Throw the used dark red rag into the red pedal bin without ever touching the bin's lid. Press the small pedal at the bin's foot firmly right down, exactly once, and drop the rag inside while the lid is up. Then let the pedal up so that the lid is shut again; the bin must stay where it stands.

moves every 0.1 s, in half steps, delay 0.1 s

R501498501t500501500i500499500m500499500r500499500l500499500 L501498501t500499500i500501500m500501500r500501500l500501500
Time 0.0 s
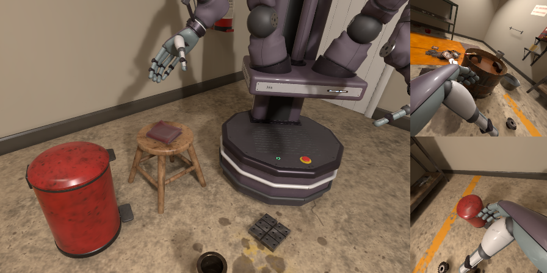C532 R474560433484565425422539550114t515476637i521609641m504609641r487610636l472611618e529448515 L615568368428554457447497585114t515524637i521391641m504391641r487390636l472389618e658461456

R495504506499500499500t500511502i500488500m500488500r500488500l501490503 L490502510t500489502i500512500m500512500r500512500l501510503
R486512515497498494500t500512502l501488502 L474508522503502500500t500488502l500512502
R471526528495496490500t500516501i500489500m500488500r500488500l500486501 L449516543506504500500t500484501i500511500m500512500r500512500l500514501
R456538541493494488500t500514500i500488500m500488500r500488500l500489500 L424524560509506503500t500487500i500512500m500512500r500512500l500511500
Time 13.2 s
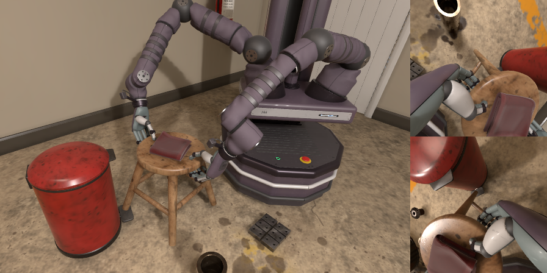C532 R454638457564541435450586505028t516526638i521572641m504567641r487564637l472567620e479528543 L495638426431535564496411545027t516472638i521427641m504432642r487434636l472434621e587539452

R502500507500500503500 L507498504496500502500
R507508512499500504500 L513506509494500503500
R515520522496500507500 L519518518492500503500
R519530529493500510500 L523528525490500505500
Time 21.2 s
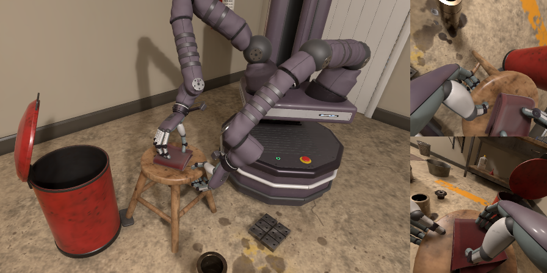C532 R478642444512595470431486429063t515503639i521580640m504581640r488581636l472584621e481511519 L497653429429535562500413549028t517475639i521430640m504435641r488438635l472434621e587546450

Rt500502501i500498500m500499500r500494500l500495500
Rt500509501i500494500m500497500
Rt500522499i500488498m500494499l500495500
Rt501536495i499481496m500490498r500496500l500497500
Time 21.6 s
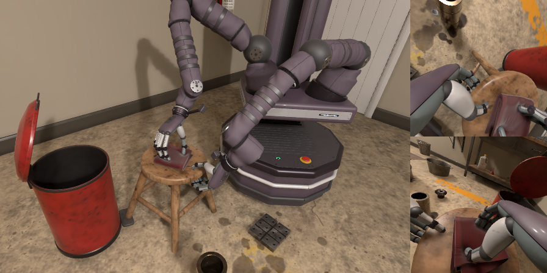C532 R478644444512595470431486429051t517510640i521574640m504578640r488577636l472578621e479514520 L497653429429535562500413549028t517475639i521430640m504435641r488438635l472434621e587546450

Rt501533493i499483496m500489498r500495500l500496500
Rt500521494i500488497m500489498r500493500l500494500
Rt501516495i500485497m500486499r499488501l500489500
R506500503t501516495i500484497m500487499r499488501l500489500
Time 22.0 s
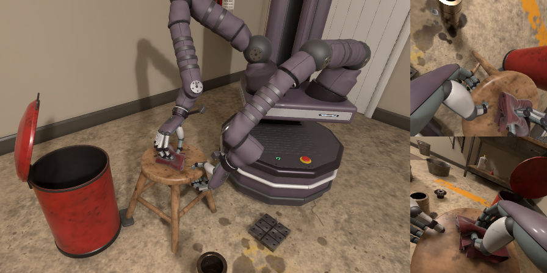C532 R478644444511595469431485429013t517536636i521562638m504566638r488569635l472571621e478515520 L497653429429535562500413549028t517475639i521430640m504435641r488438635l472434621e587546450

R504484504497502500500t501518494i499483496m500488499r500490500l500490500e505496515
R502464504494506503500t501521492i499482495m500488498r500491500l500492500e514484526
R490432505490512507500t501523491i499481494m500489497r500492500l500493500e532458530
R476406502488518510500t501524490i499480493m501489497r500493500l500495500
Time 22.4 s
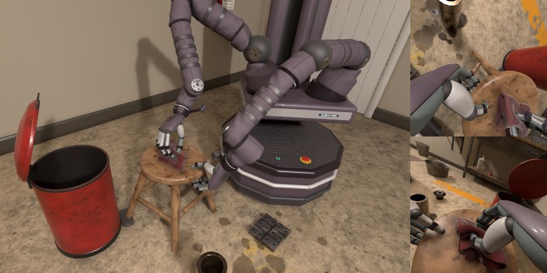C532 R478640444509594467429482432010t518534637i521558640m504558640r487557636l472558621e480513523 L497653429429535562500413549028t517475639i521430640m504435640r488438635l472434621e587546450

R455400504485520513500t501526489i498480492m501489496r500495500l500496500
R434408504483522515500t501527489i498479492m501488496r500496499l500497500
R411428507483522515500r500496499l500497500
R400446508483522515500t501528488i498478491m500488495
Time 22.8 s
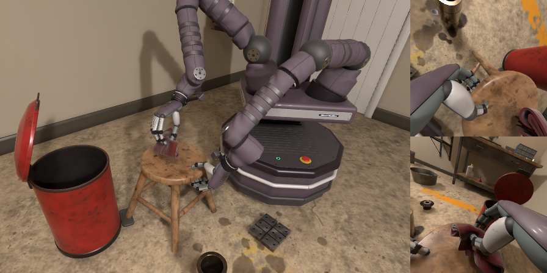C532 R468626444498591459424472442009t518534638i522557641m505557641r487553636l472554621e488502526 L497653429429535562500413549028t517475639i521430640m504435641r488438635l472434621e587546450

R410460511485520513500t501529488i497478491m500487495r500496499l500498500
R428468512488516510500l500498500e503500517
R457476511t502530487i498477490m500487494r501496499
R478486506m501487494l500498500
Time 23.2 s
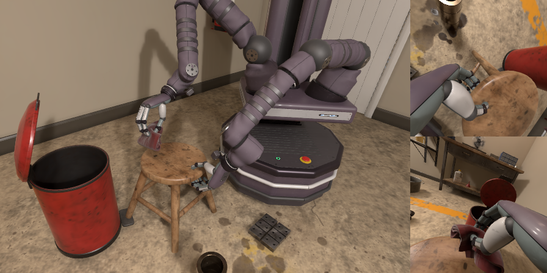C532 R455620445489588454420464451008t517533638i520557642m504556641r487551637l472551621e489502529 L497653429429535562500413549028t517475639i521430640m504435641r488438635l472434621e587546450

Ri499477490
Rr500497499
Rt502531487m500486494
Rr500496499
Rt501532487i497477490l500499500
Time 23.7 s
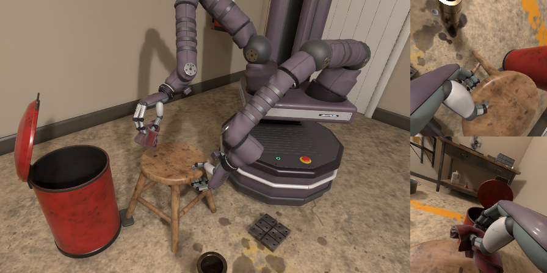C532 R454619446488587453420463452008t518533638i522556642m504555642r487550637l472550621e490502529 L497653429429535562500413549028t517475639i521430640m504435641r488438635l472434621e587546450

Ri497476489r501496499
Rt501533486m501486493
Rm501486493r501496499l500499500
hold
hold
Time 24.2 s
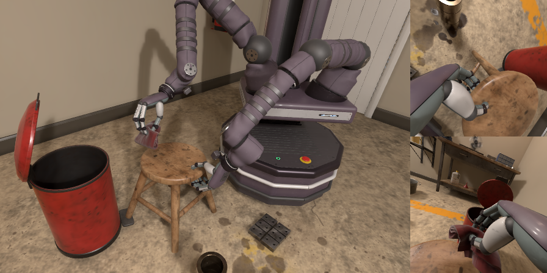C532 R454619446488588453420463452008t520532639i526555642m505555642r487548637l472548621e490502529 L497653429429535562500413549028t517475639i521430640m504435641r488438635l472434621e587546450

hold
R488486510m500486493
R468472519
R440454529499502501500
R416444531
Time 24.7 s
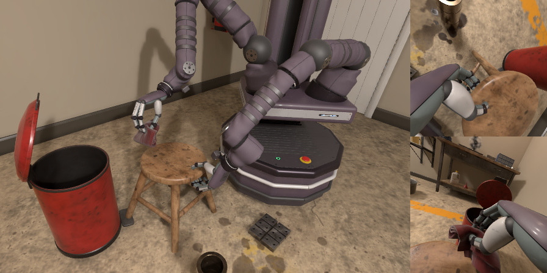C532 R450616448488587453420463452008t520532639i526555642m505554642r487548637l472548621e492499530 L497653429429535562500413549028t517475639i521430640m504435641r488438635l472434621e587546450

R396442520499504501500
R384444507499504501500e507494504
R379456486497504503500e484512493
R379468469497504503500e467528483
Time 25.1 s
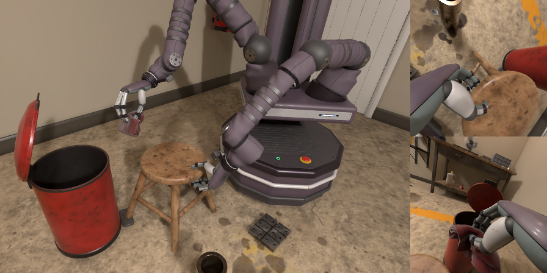C532 R433608449487587453419463454008t519532639i526555642m505554642r487548637l472548621e495497531 L497653429429535562500413549028t517475639i521430640m504435641r488438635l472434621e587546450

R382484450e451542470
R388496436499504501500e443552458
R396512424500504503500
R402524417500504503500
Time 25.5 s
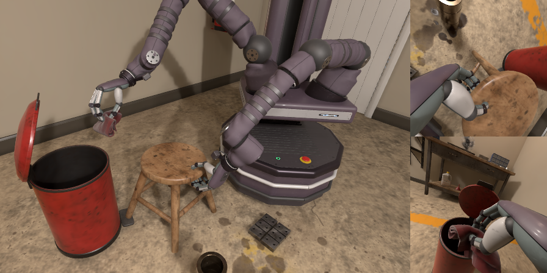C532 R414607440485587452419462456008t519532639i526555642m505555642r487548637l472548621e487504526 L497653429429535562500413549028t517475639i521430640m504435641r488438635l472434621e587546450

R411540414500504503500
R419554413500504503500
R431572419499504504500e441600431
R445586427499504504500e446606441
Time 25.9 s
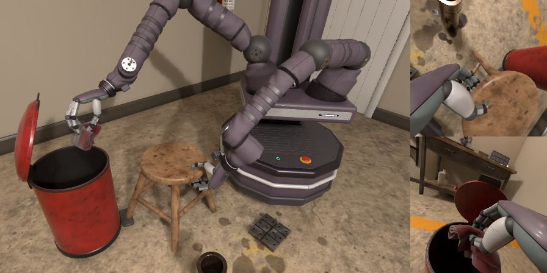C532 R401615427484587452418461457008t519532639i526555642m505555642r487548637l472548621e477517514 L497653429429535562500413549028t517475639i521430640m504435641r488438635l472434621e587546450

R462586447e455602460 Lt492472490i499519493r500503499
R478576468499504501500t500533486e465588481
R490550485t498520493i494487494m499495496r500506500l500508501e480558495
R497526494t496494500i497506498m499511498r500517500l500523502e489534500
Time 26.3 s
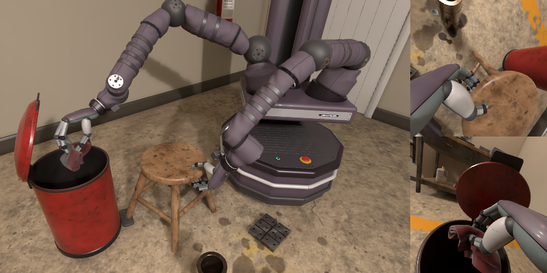C532 R395628420483586452418461459008t519532639i524555642m504555642r487549637l472550621e471530510 L497653429429535562500413549028t516475639i521430640m504435640r487438635l472434621e587546450

Rt496476501i497519498m500516498r500528500l500526501e494516500
Rt497472501i498522499m501521499r501522499l501518499
Rt499477500i498518500r501514498l501509499
Rt500492500i500506500m500507500r500505499l500507499
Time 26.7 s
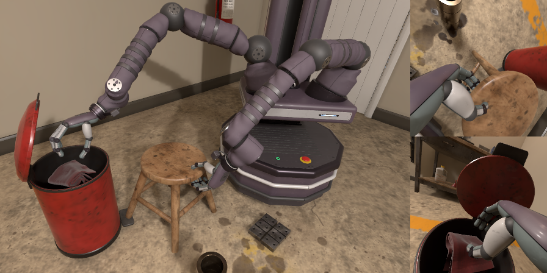C532 R395629419482586452418460459058t515505640i521578641m504578640r488577636l473576621e471532510 L497653429429535562500413549028t516475639i521430640m504435641r487438635l472434621e587546450

Rt501500500
Rt500503500
Ri500499500
hold
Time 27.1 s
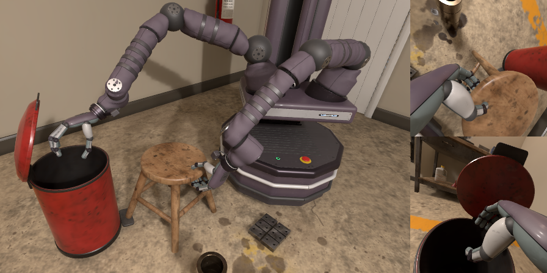C532 R395629419482586452418460459058t515506639i521578641m504579640r487579636l472581621e471532510 L497653429429535562500413549028t516475639i521430640m504435640r487438635l472434621e587546450

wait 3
R501496501
hold
R500496503
hold
hold
R501496501
hold
R501496501
R498490511498494496500
